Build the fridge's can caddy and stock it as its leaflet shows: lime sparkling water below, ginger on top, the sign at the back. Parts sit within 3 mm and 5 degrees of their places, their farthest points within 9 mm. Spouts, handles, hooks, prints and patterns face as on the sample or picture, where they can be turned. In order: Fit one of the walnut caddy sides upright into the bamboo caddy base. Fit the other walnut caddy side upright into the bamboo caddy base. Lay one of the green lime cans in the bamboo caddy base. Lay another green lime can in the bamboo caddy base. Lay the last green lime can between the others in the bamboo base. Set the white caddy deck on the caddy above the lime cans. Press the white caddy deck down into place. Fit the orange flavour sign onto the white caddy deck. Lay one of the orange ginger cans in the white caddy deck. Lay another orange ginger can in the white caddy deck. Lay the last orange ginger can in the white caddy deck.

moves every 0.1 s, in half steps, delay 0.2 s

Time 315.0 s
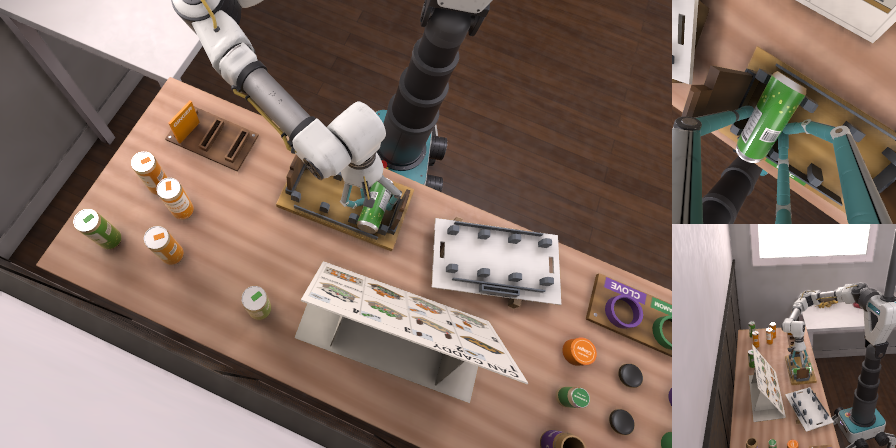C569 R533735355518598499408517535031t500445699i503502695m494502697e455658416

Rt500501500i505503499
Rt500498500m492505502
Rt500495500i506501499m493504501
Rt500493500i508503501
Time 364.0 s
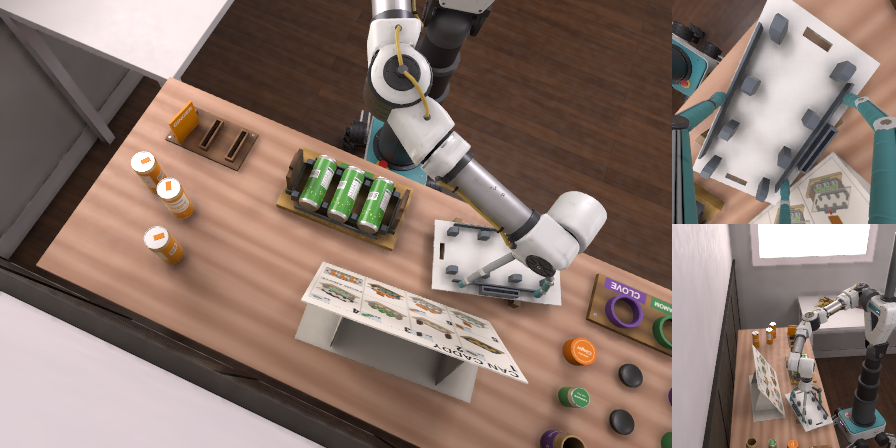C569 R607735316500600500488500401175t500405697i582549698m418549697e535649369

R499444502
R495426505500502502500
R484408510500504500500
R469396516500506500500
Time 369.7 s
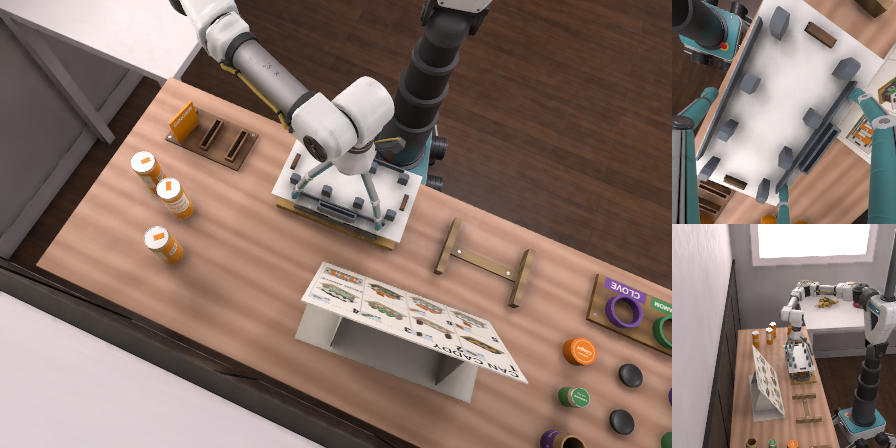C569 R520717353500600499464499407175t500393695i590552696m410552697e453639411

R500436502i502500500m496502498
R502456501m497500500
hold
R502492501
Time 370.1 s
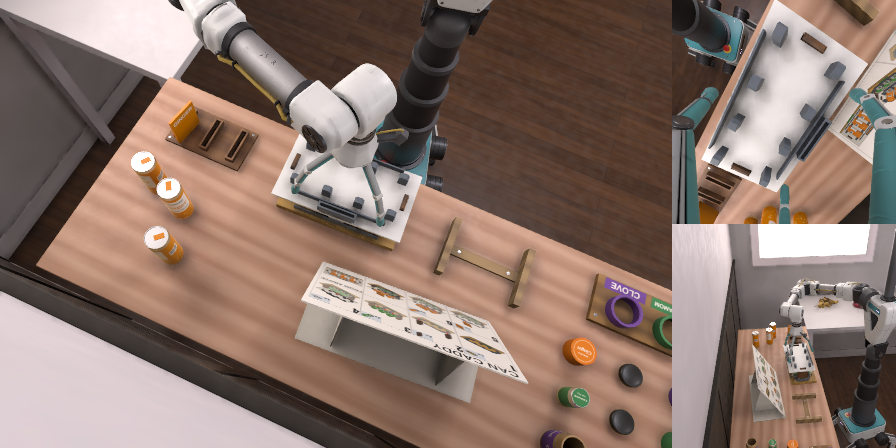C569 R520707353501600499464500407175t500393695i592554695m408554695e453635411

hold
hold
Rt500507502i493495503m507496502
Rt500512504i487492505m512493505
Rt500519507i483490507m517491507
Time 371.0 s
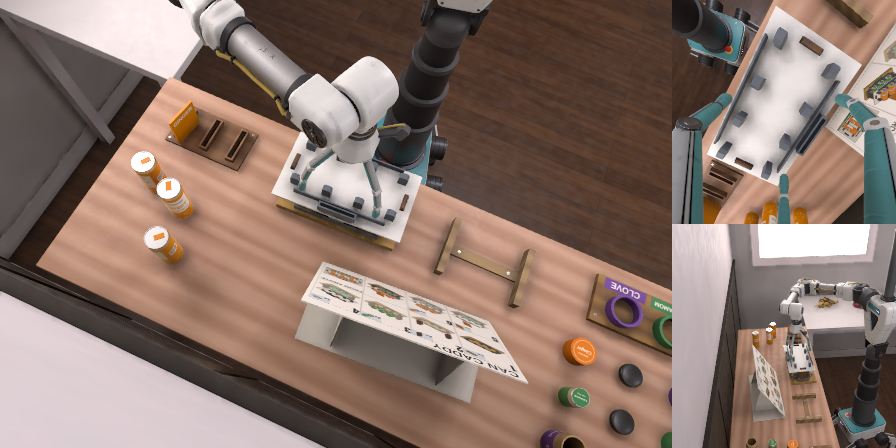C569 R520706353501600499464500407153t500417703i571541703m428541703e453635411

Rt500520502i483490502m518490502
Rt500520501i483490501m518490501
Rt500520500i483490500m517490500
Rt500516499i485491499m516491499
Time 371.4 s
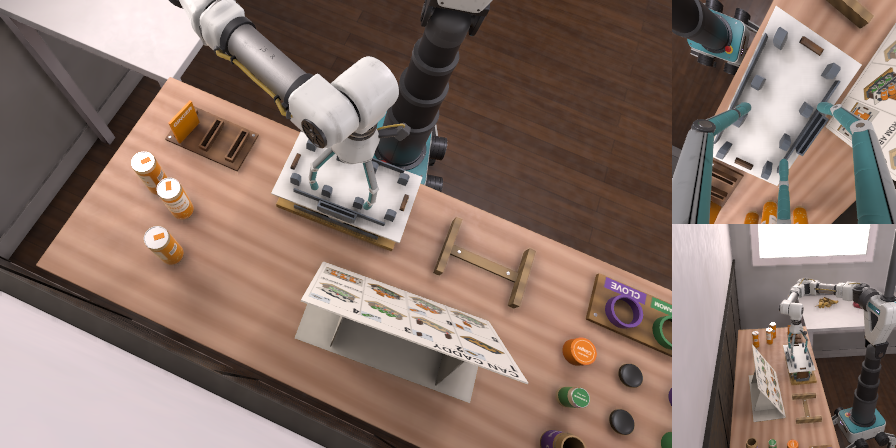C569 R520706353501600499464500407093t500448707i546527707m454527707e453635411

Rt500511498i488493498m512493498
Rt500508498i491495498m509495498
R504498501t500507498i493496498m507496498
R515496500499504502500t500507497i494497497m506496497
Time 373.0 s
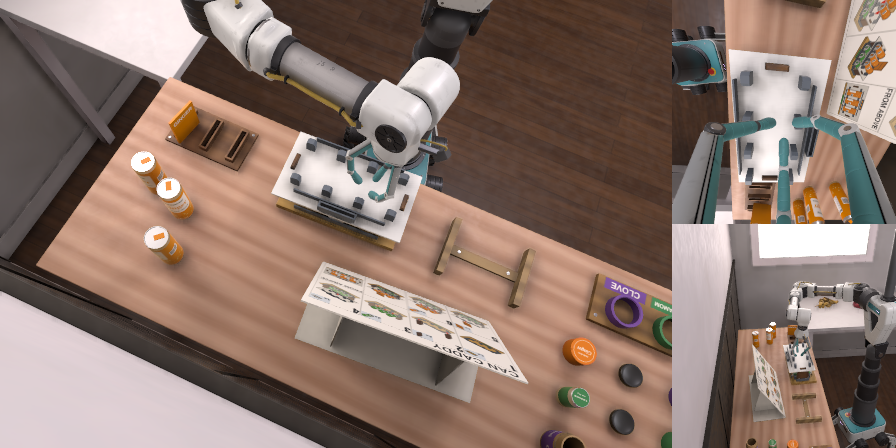C569 R532704350484599497425486436028t500480700i518510700m482510700e467633393

R534494496493542514500e542468463
R534494496495542514500e550456461
R534494496495542514500e550458463
R534496496495542512500e549466467
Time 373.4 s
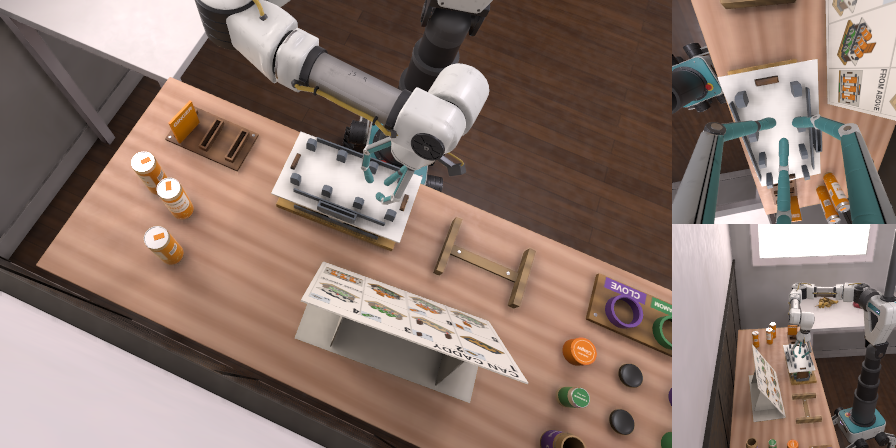C569 R537703349476597499412478457028t500480700i518510700m482510700e476628386

R534498496495542512500e550472469
R533498494495542512500
R534504496495542514500
R533506494495542514500
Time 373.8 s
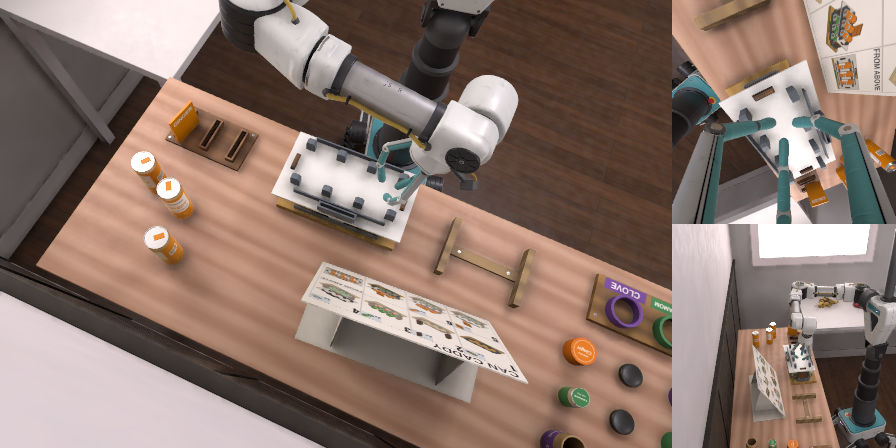C569 R543702348469595503406470481028t500480700i518510700m482510700e485623380

R532508494495540514500
R530510495493540512500
R526514496493540512500
R522518497495536512500
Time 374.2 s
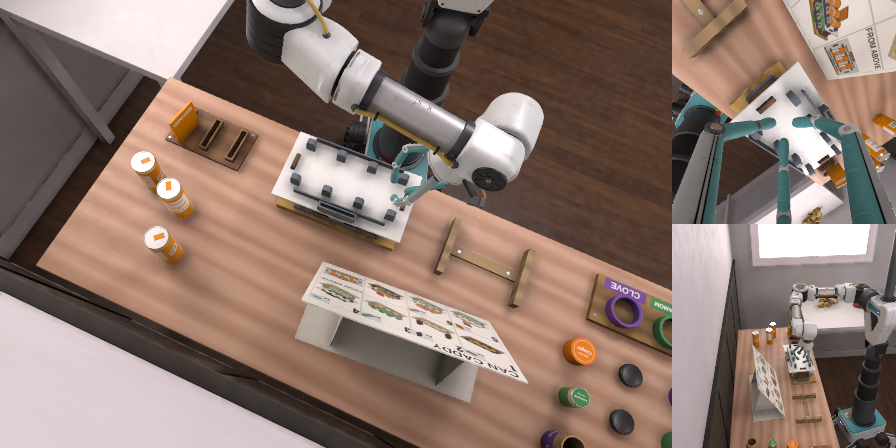C569 R548704347463593509407463506028t500480700i518510700m482510700e495624375

R518522498496532509500
R514524499496524507500
R510526499497518505500
R506518500
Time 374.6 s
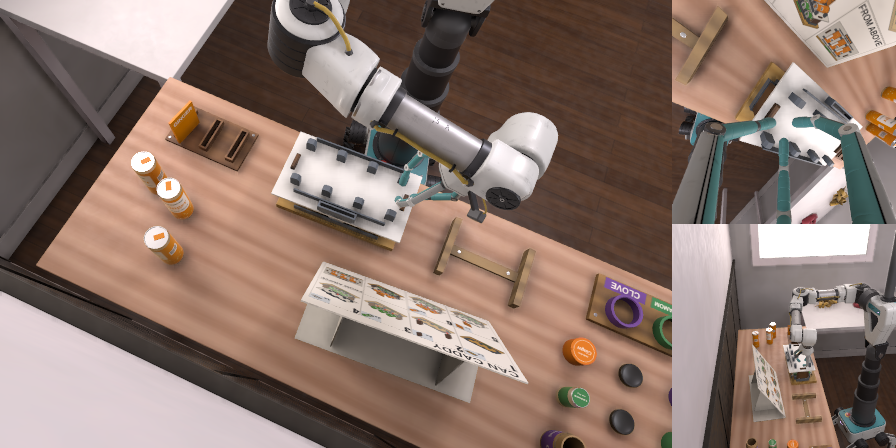C569 R551707347460590515414457527028t500480700i518510700m482510700e501627373

Re523432494
Re519428495
Re519424495
Re519424495
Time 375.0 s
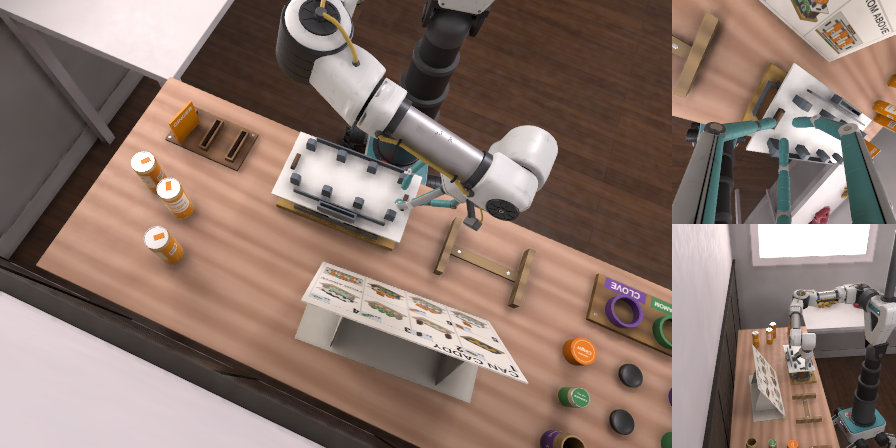C569 R551710347459590516416456532028t500480700i518510700m482510700e502629372

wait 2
R502508501
R501518504e502496500
R499524504e502494500
R499522502e502488500
R499524502e500502500
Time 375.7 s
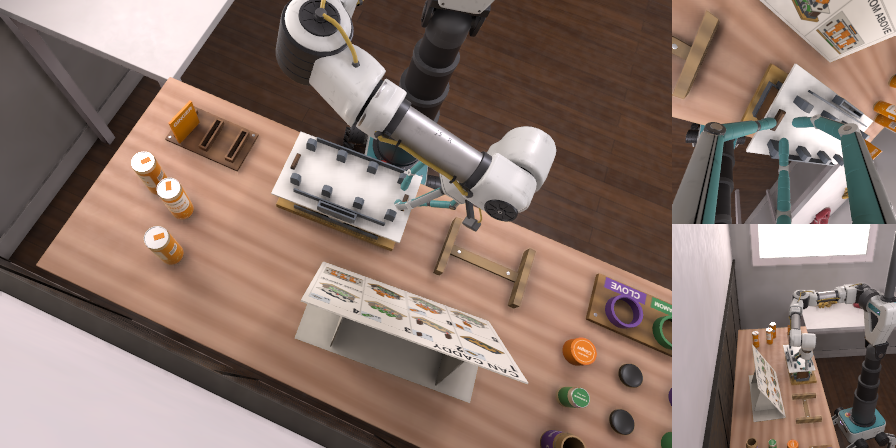C569 R551712347459590516416456532028t500480700i518510700m482510700e502628372

R500524502
R499528502t500494502
R497530503500500502500t500487504
R495528505t500483505
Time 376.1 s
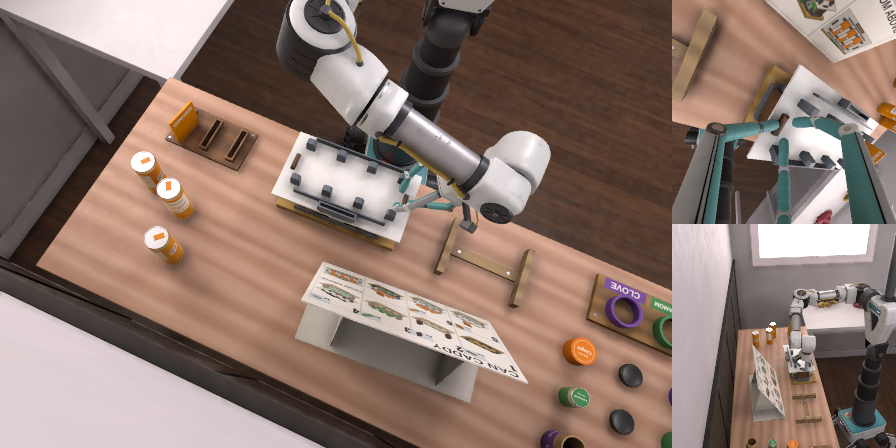C569 R552715347460590516416457532023t500487697i518510700m482510700e503628372

Rt500482505
Rt500482505
hold
Rt500482505m501500500
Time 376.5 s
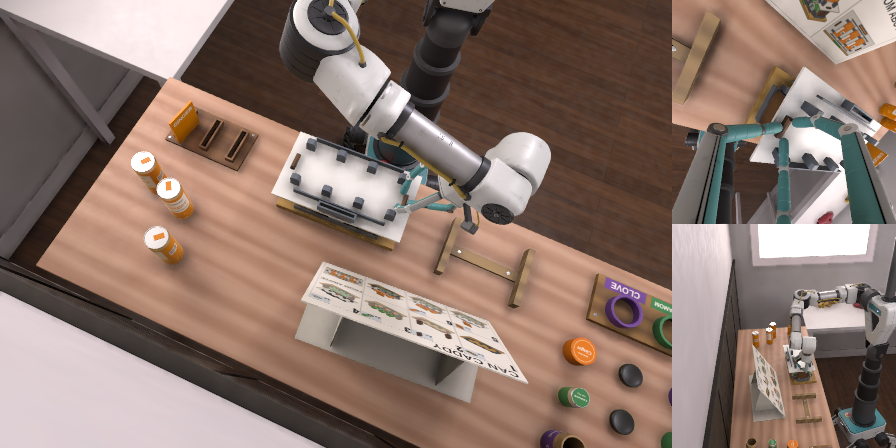C569 R552716346460590515416457533021t500491695i518510700m482510700e503628372

R491520506m502499500
R491508506t500482505
R493492506m500499500e500482500
R495480505m499500500e504464499
R499474504e508460498
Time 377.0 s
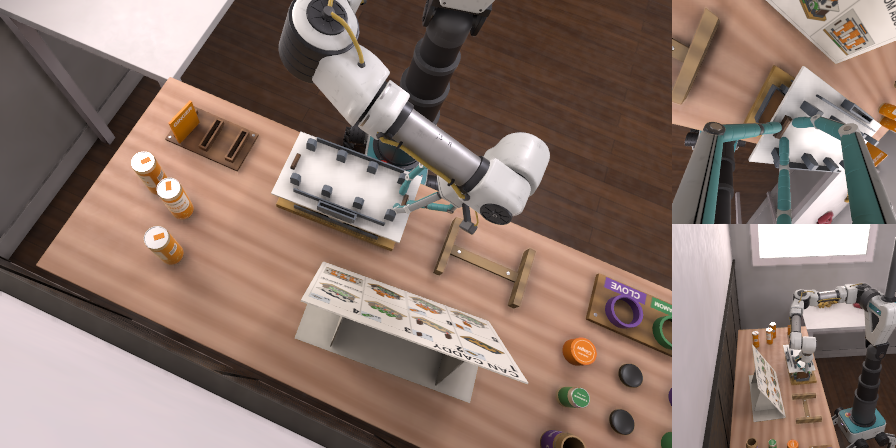C569 R551715347459590516416457532023t500486695i518510700m484509700e502628372

R505478503t500491504e508476498
Rt500500503
Rt500504502
Rt500505500
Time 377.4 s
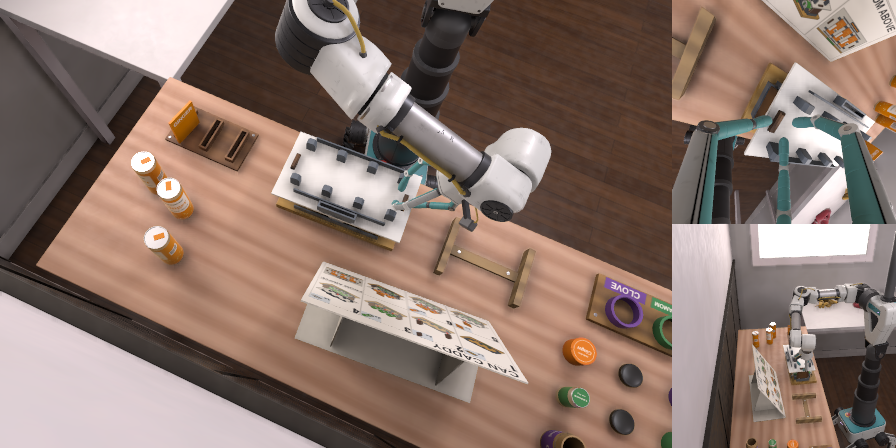C569 R551712347459590516416456532031t500475701i518510700m483510700e503623372

Rt500504499
R502494501t500501499i501500500m498501500
R500482502t500494499i506503500m493504500
R499464502t500489500i510505500m490506500
R486448510498500500500e476462512
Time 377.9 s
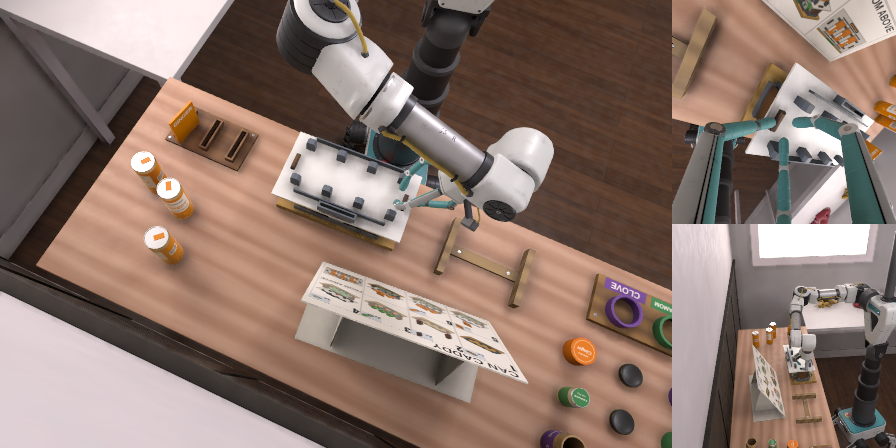C569 R551712347459590516416456532030t500479700i518511700m482510700e503622372

R468440518498500499500t500496500e464442519
R434448533495502497500e425436539
R406460544491502496500e396452555
R386482555488504495500e372472573
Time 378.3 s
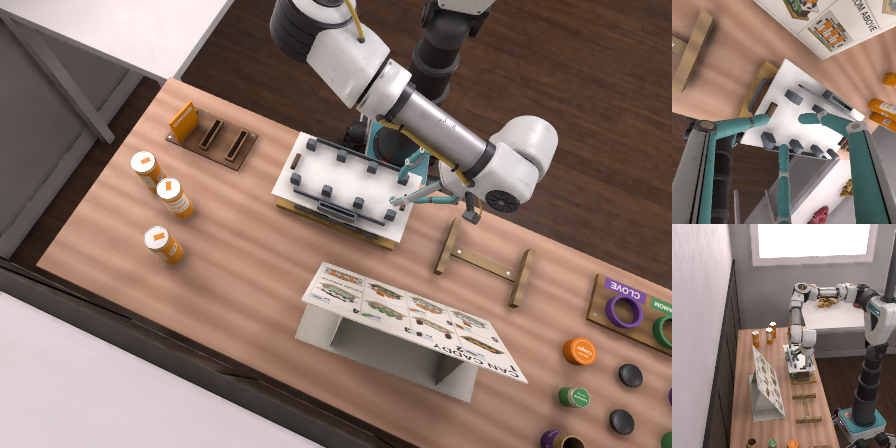C569 R547703348459590515416457533050t500469700i527515700m473516700e497613375

R378494557486504493500
R377504560486506493500
R379508559484506494500
R379512561484506494500
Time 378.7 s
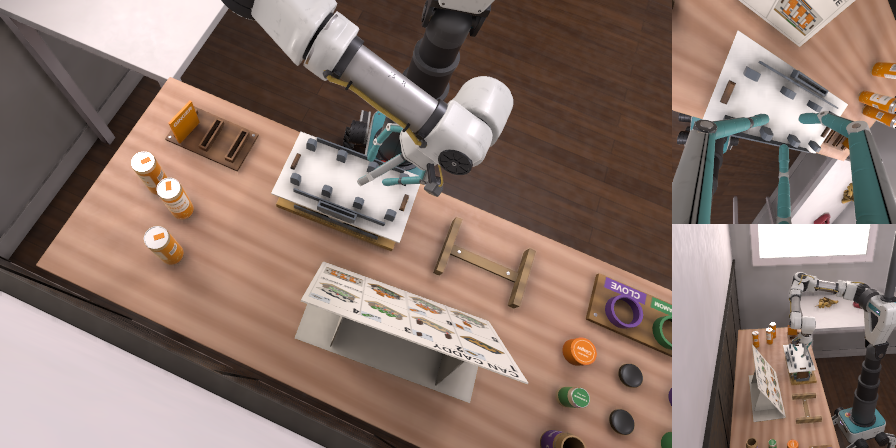C569 R528701357463593509415463537051t500469700i527515700m472516700e474609389

R379512559484504494500
R381510559483504492500
R379510559484504494500
R379512561484504494500
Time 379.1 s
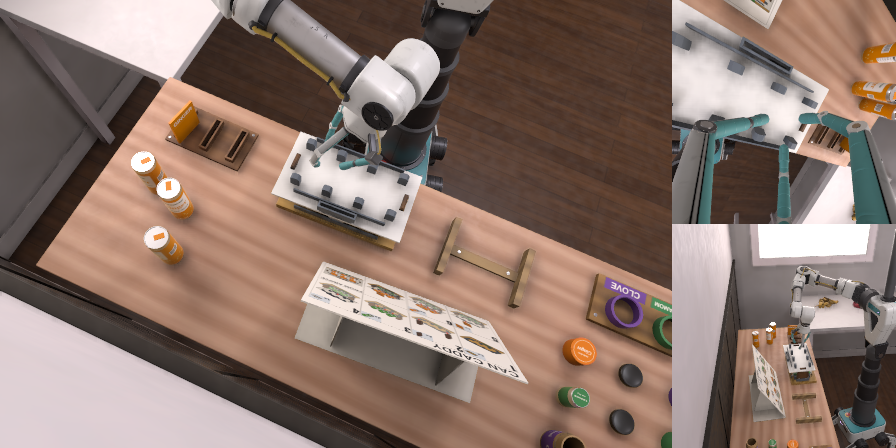C569 R506703366468595500415471543051t500469700i528515700m472516700e453612412

R379512559484504494500
R379512559484504494500
R379510559484506494500
R379512559484506494500
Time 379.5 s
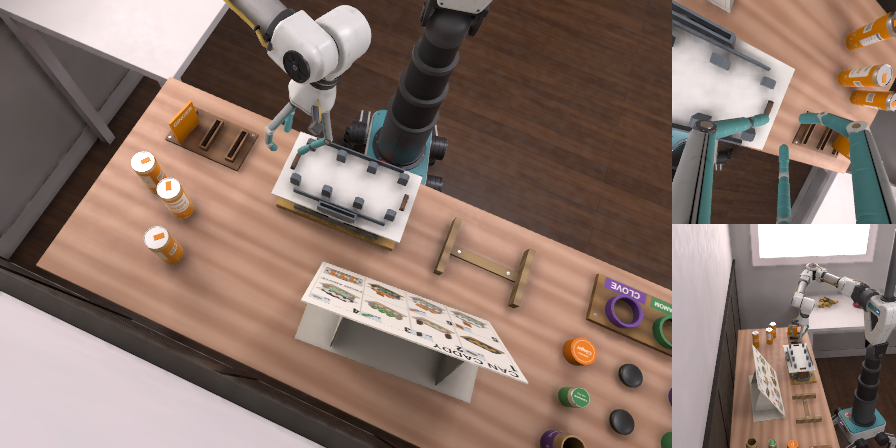C569 R484705376472596491415480548051t500469700i528515700m472516700e439619444

R379510559484506494500
R379512559484504494500
R379512559482504494500e540564682
R379512559484504494500e549564663
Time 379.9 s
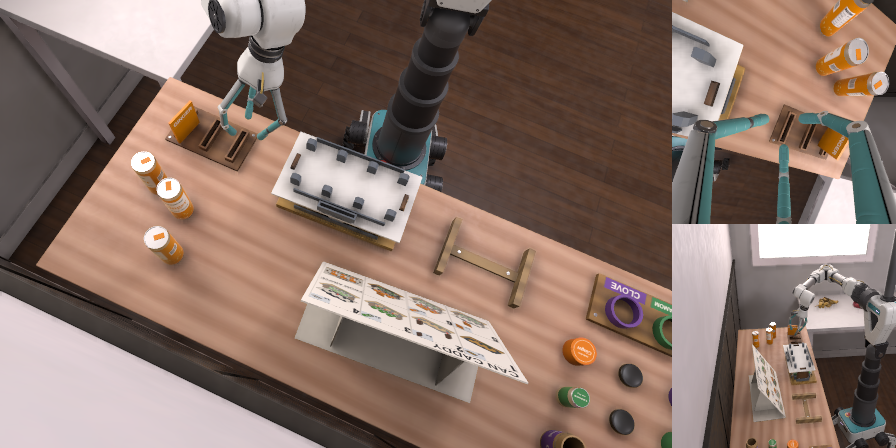C569 R463708385477596483415489552051t500469700i528515700m472516700e438630479

R381512559484504494500e556558639
R390512555488504495500e550542607
R401510548491502498500e541528580
R424506536e527516551
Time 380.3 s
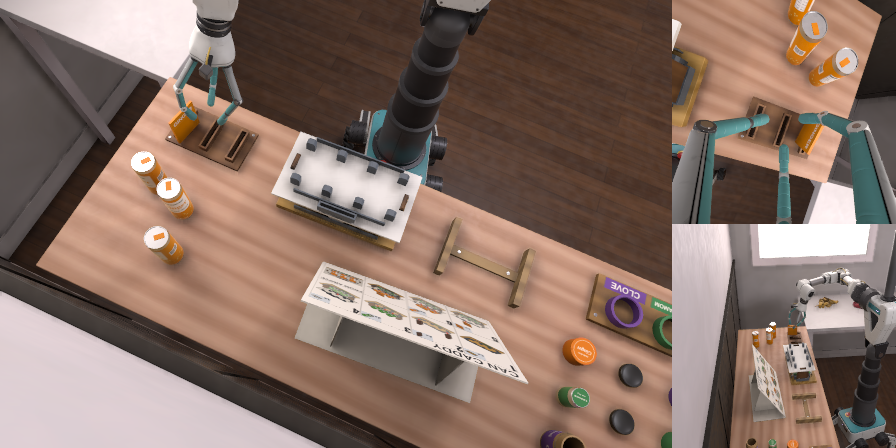C569 R442710395481595474416498555051t500469700i528515700m472516700e446640504

R447502526e518512529
R472500513
hold
hold
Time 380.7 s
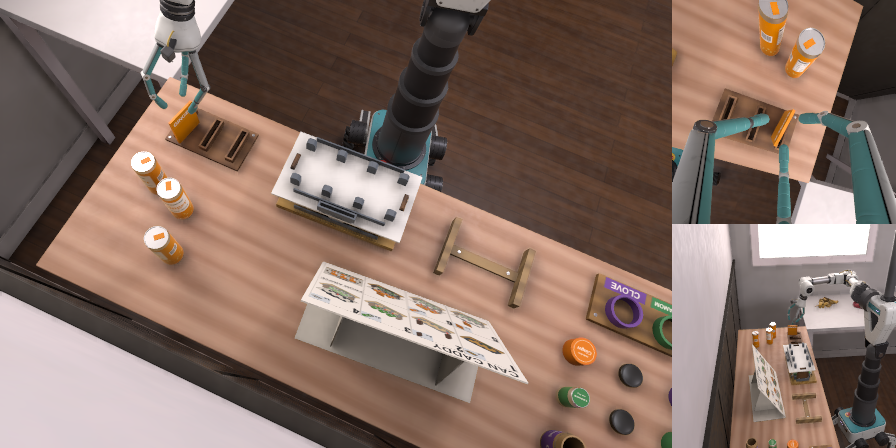C569 R428712401481594472417500555051t500469700i528515700m472516700e450642510

R502498500500502500500
hold
hold
hold
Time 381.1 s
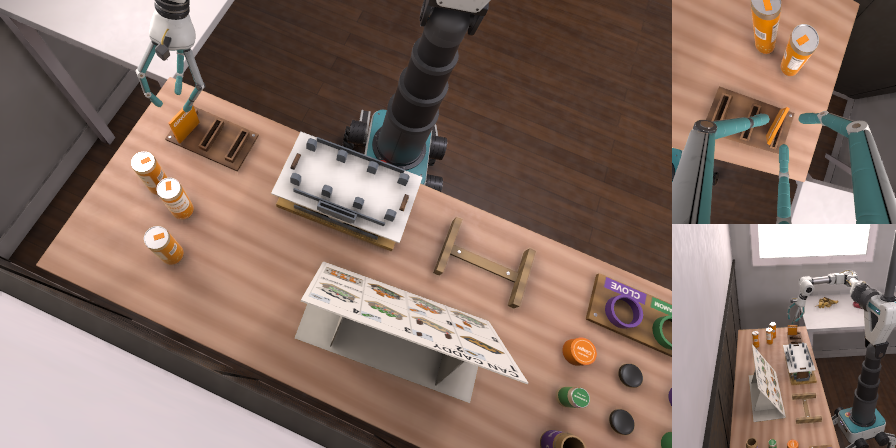C569 R428712401481594472417500556051t500469700i528515700m472516700e450642510

hold
hold
R504496499
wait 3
R502516501
R502536500500498500500
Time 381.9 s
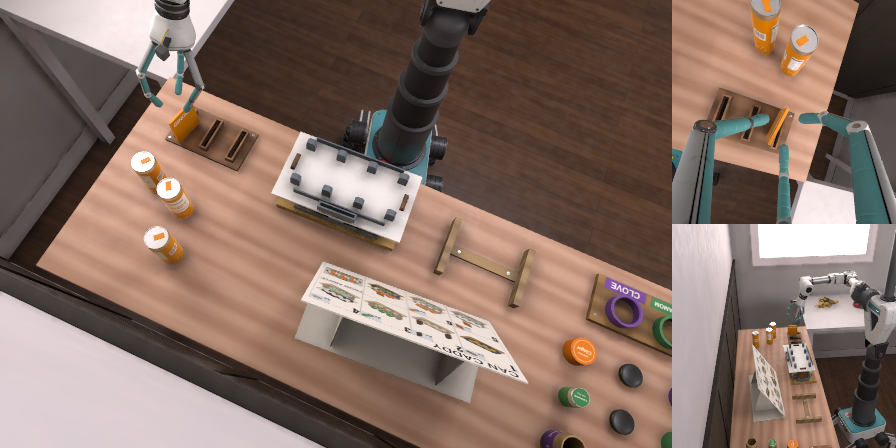C569 R428712401481594472417500556051t500469700i528515700m472516700e450642510

R506558499
R509566496e496502493
R512562497e497504495
R510550498e497504495
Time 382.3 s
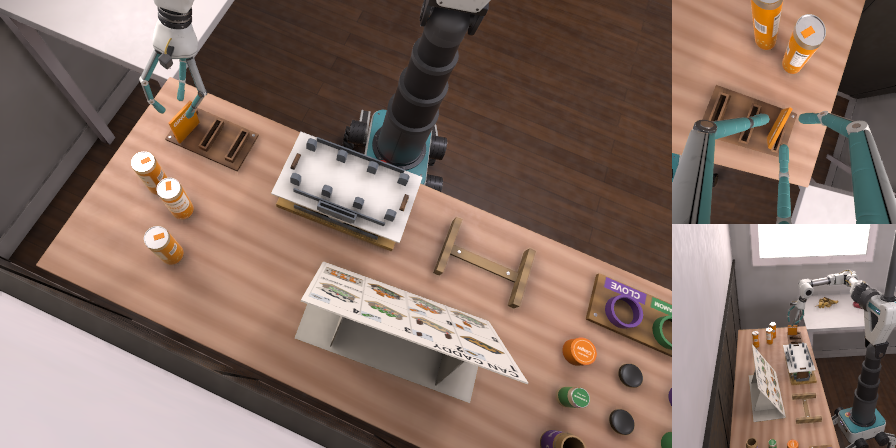C569 R428722400481594472416500555051t500469700i528515700m472516700e449641509

R506530499e497500495
R504512499e500504500
Re500500500
hold
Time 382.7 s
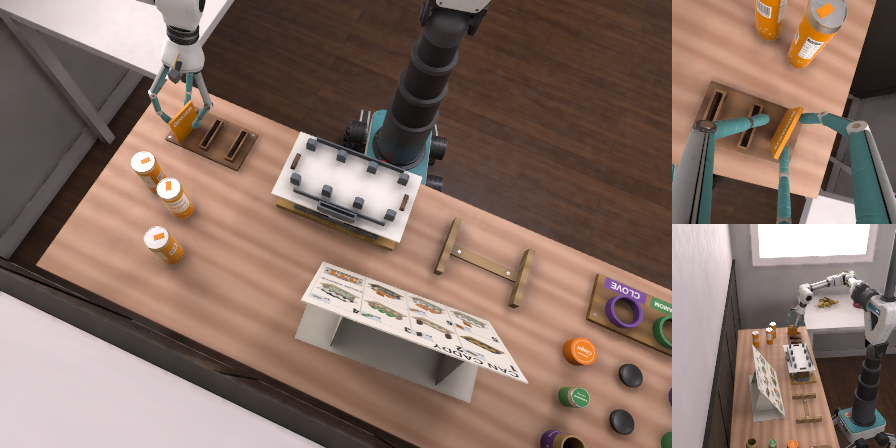C569 R429727400481594472417500555051t500469700i528515700m472516700e449642508

hold
Rt500511500i490495500m510494500
Rt500510501i489494500
Rt500510501i490495500m510494500
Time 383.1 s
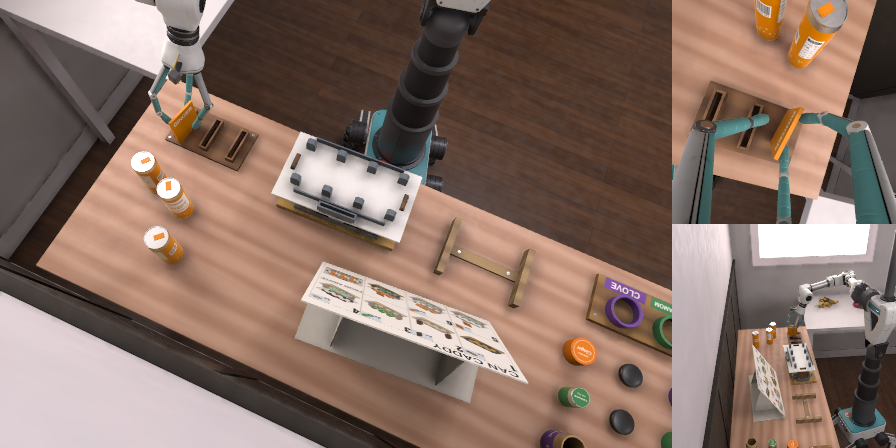C569 R429727400481594472417500555045t500472700i525514700m475515700e449642508

Rt500511499
Rt500513498
Rt500513498
Rt500511498
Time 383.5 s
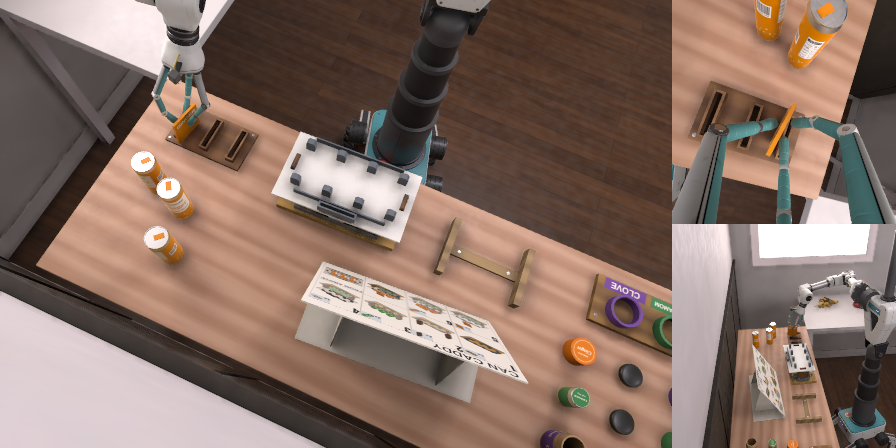C569 R429727400481594472417500555019t500488699i516509700m485509700e449642508

Rt500509498
Rt500511497i500498499m500499499
Rt500513496i500495498m501497498
Rt500513496i500492498m501494498
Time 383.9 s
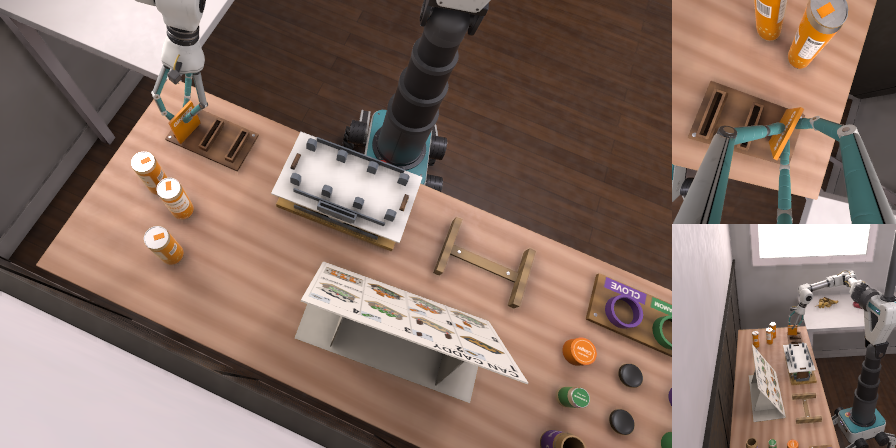C569 R429727400481594472417500555015t500497698i515512700m484511700e449642508

Rt500513495i499489497m501491498
Rt500512494i498487497m501487498
R502494501i498484497m502484498
R502482501
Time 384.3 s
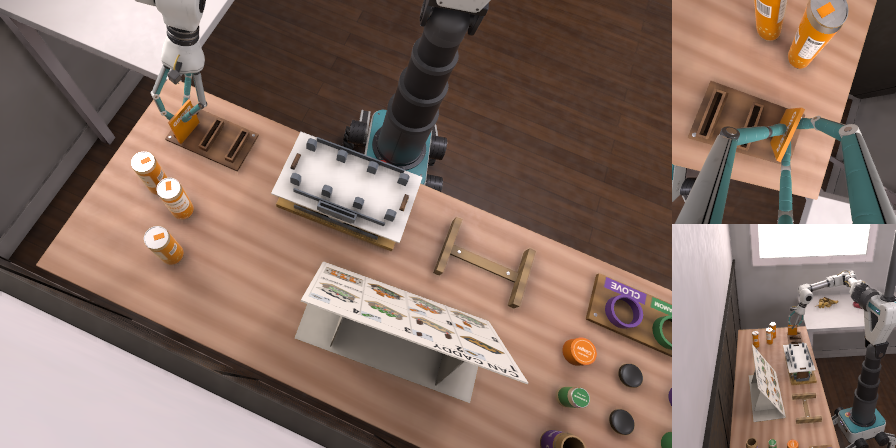C569 R429727400481594472417500555015t500498698i516511699m484511699e449642508

R504466501
R504452499
R505442497e503504505
R515434492500496500500e501502504
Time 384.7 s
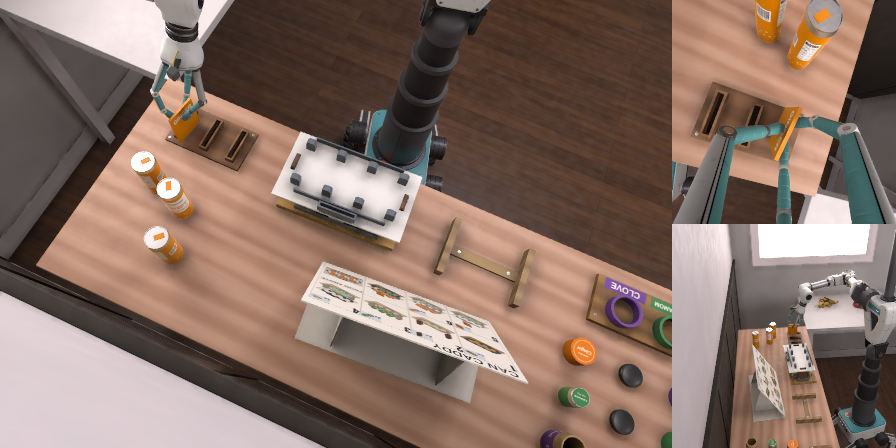C569 R429723400481594472417500555014t500495698i516508699m485509700e449641509

R527428483500490500500e497500495
R547430472500478500500e490492486
R562434460500466500500e485490475
R569444454500458500500e483490465
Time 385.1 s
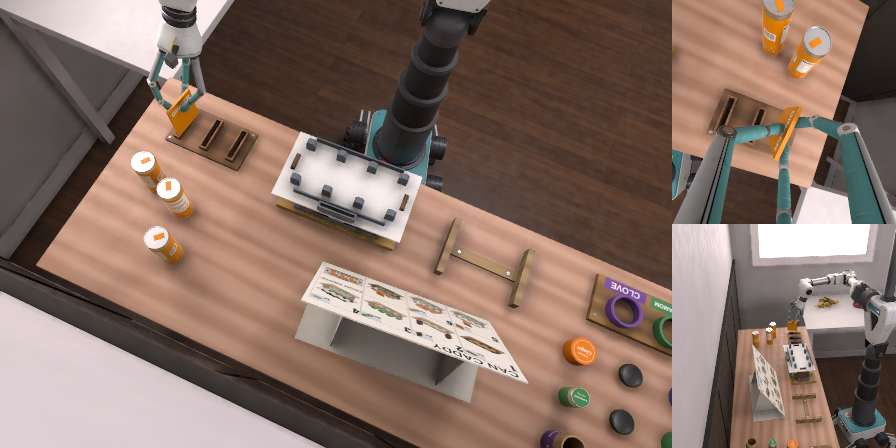C569 R433711397483594470414500550014t500495698i516508699m485509700e449641508

R568454452500454500500e482490461
R568462452500454500500e481490459
R569470454500454500500
R570470451500454500500
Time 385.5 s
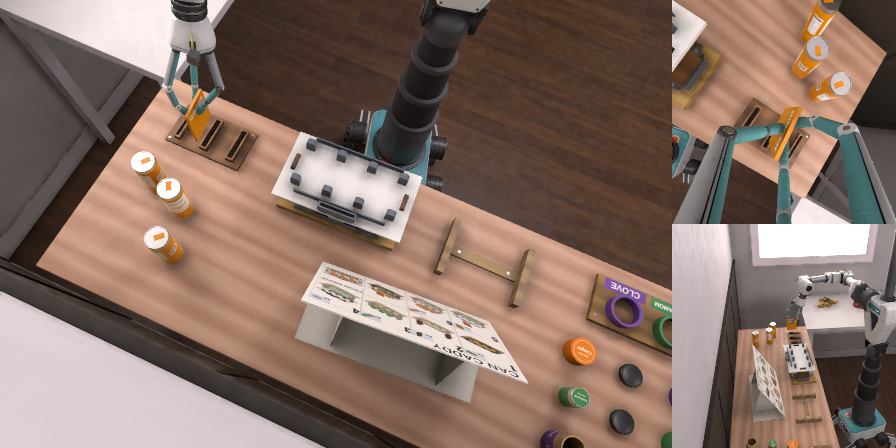C569 R445703389491594467403500526014t500495698i516508699m485509700e445639501

R570472451500454500500
R572472451500454500500
R570472451500454498500
R570472451498454499500
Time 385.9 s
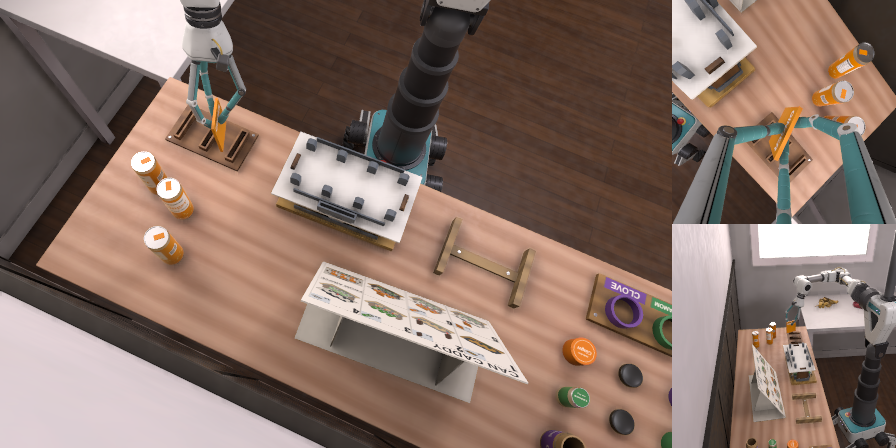C569 R457699380500594466400500499014t500495699i516508699m485509700e441635492

R570472451498454499500
R572472451500454500500
R572472451500454500500
R572472451500454500500
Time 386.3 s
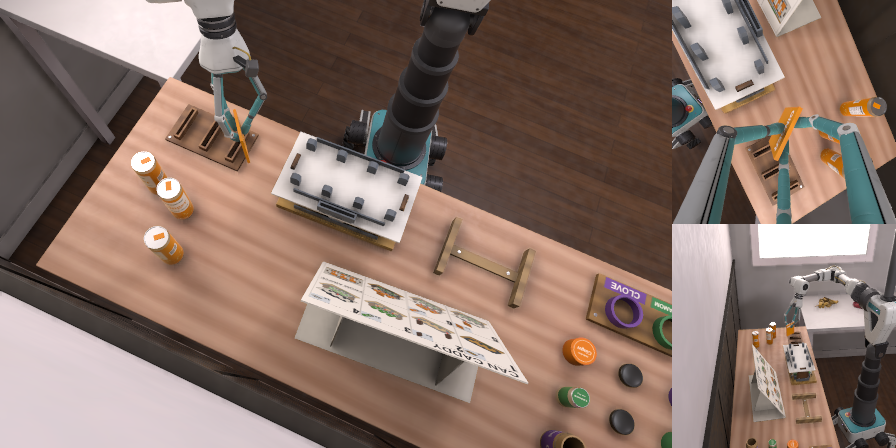C569 R470694371510594467404500471014t500495699i516508699m485509700e438630480

R570474451498454500500
R570472451498454500500
R572472449500454500500
R572472449500454498500
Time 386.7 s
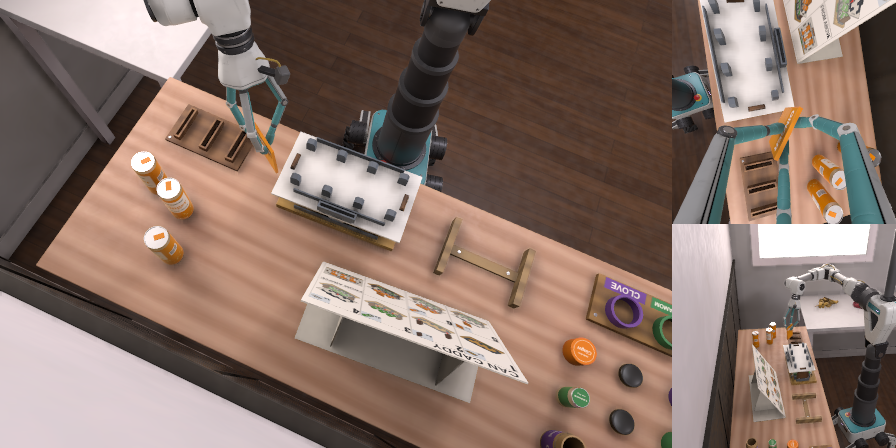C569 R482690363518594471416500446014t500495699i516508699m485509700e437625466

R572472449500456498500e510468415
R572474451498456500500e512464418
R572472451498454500500e517468413
R576476448500454500500e521472410
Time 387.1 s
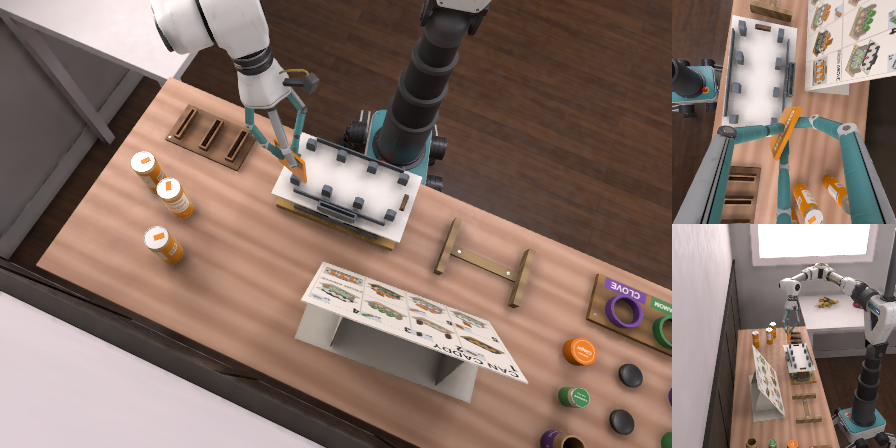C569 R495686354526594477434500425014t500495699i516508699m485509700e438619450

R579482445500456500500
R579500447500462500500
R574514450498472500500
R553526466498482499500
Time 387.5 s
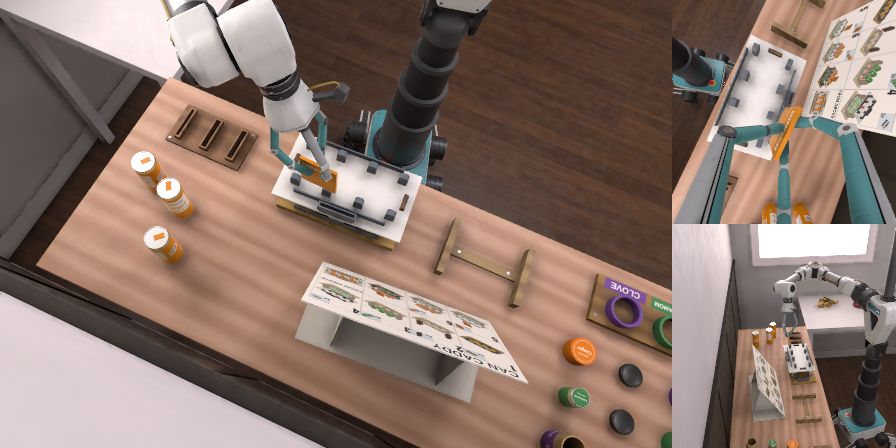C569 R508683345530594485456500410014t500495699i516508699m485509700e443614433

R532530482
R513522495
hold
R502502501
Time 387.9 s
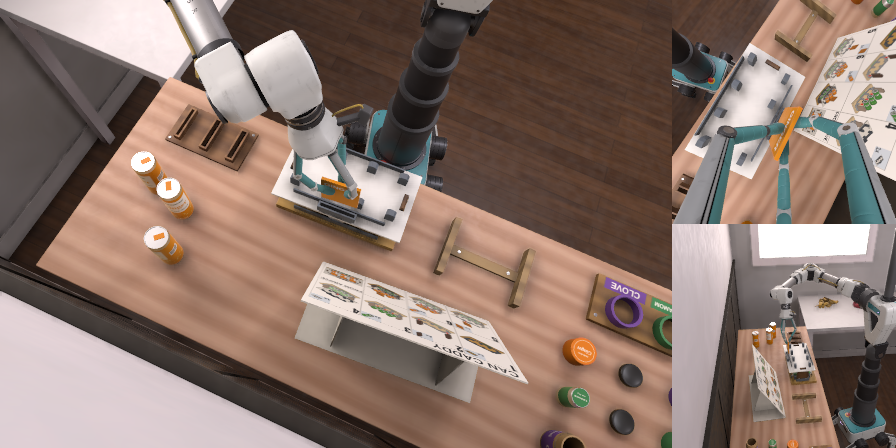C569 R515688340532594487464500407014t500495699i516508699m485509700e446615425

hold
R502498501500500502500
hold
hold
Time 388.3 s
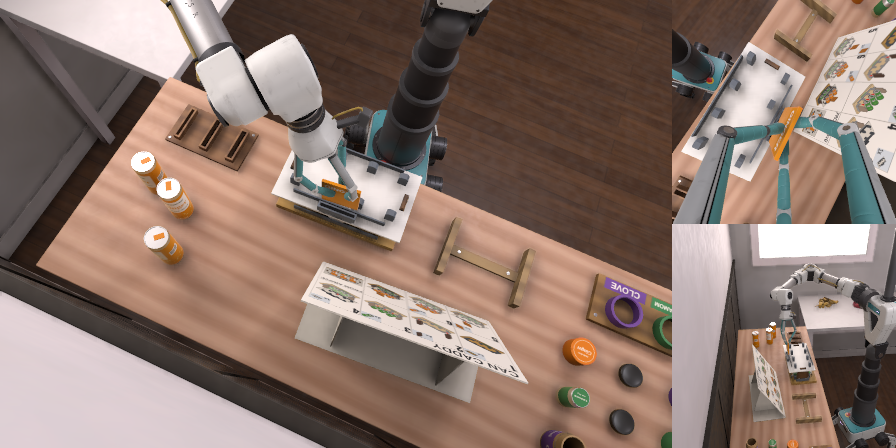C569 R515689340532594487464500407014t500495699i516508699m485509700e446615425

R505504503499502502500
R505510505495504505500
R505516505494506508500
R505518505494506508500
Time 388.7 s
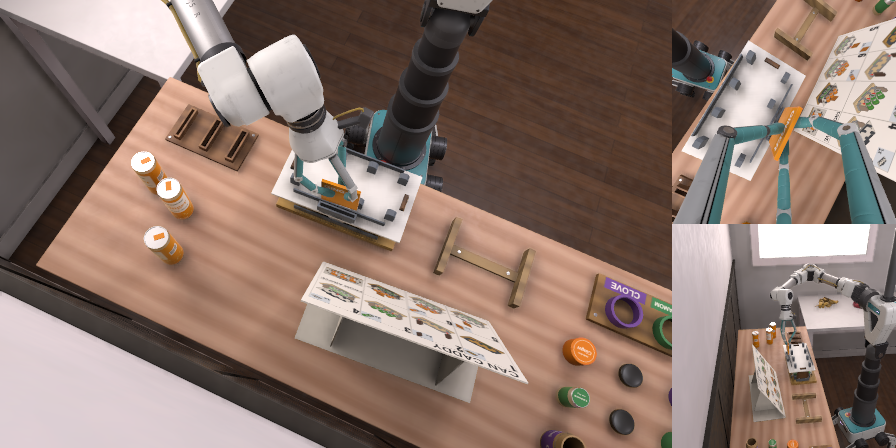C569 R515690340530594486463498407014t500495699i516508699m485509700e446615425

R505520503
R502520501
R502520501
R502518501
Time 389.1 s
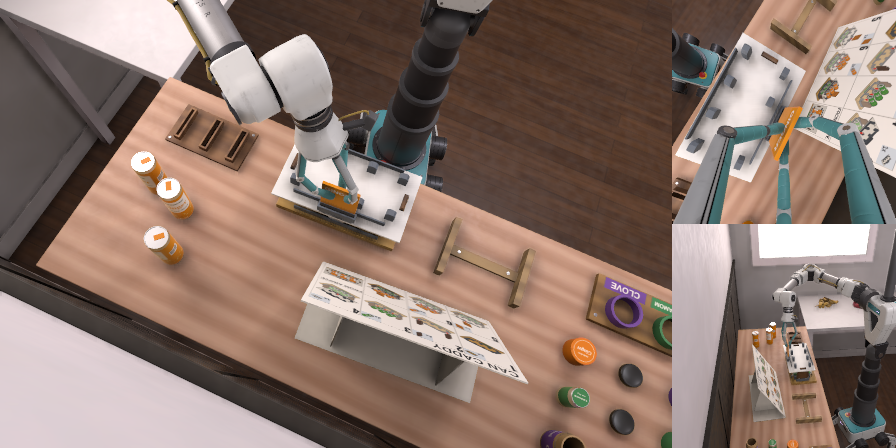C569 R515693340527595483460495408014t500495699i516508699m485509700e446615425

R502516501
R502512501
R503508503
hold
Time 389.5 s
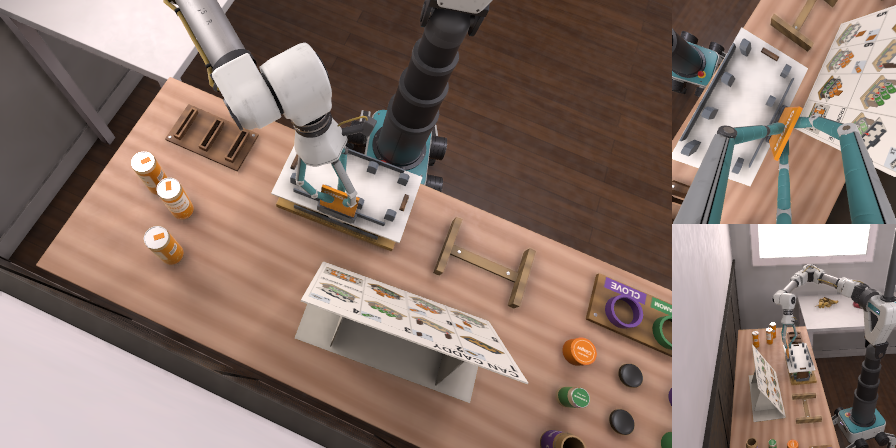C569 R515697340527595483460495408014t500495699i516508699m485509700e445617425

hold
hold
hold
hold
hold
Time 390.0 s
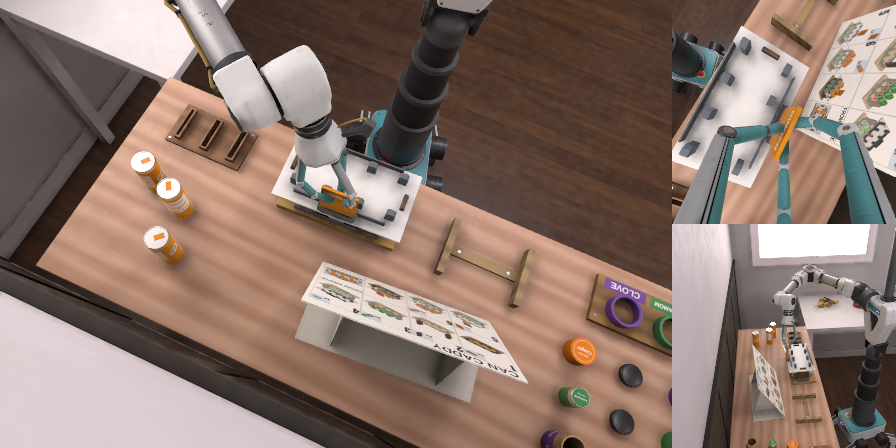C569 R515697340527595483460495408014t500495699i516508699m485509700e445617425

R503498503
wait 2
R503506503
R502514501e499502502
R502518501
